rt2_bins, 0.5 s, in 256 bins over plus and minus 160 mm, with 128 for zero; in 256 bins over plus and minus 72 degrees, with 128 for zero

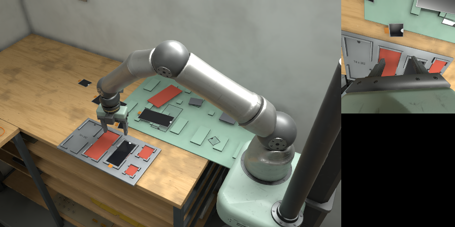R 623 57 54, 1 0 -100, -95 -31 -1, 74. Base. Camera -19 728 990, 36 -63 -69, -87 -49 -1

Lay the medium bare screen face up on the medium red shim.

0 87 41 132 129 128 212 76 128 128 128
